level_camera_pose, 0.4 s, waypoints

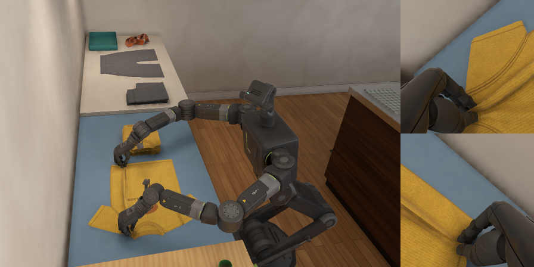R -331 1136 1399, 0 100 0, -97 0 -24, 0, tips 16 37 125, 22 52 126, 9 51 126, -12 47 122, -28 49 109. L -229 1137 982, 0 100 0, 97 0 24, 0, tips 15 -36 125, 21 -51 126, 4 -52 126, -12 -47 122, -27 -49 109. Base. Camera 1153, 3 55 84, 100 -6 0
R417784600500600500403500476000t500500500i500500500m500500500r500500500l500500500 L443784496500600500597500524000t500500500i500500500m500500500r500500500l500500500 B500500500

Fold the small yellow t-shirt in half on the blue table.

R417781600500600500403500476000t504542477i497475488m496488494 L443781496500600500597500524000t505458478i497524488m500513493r500499500l500499500
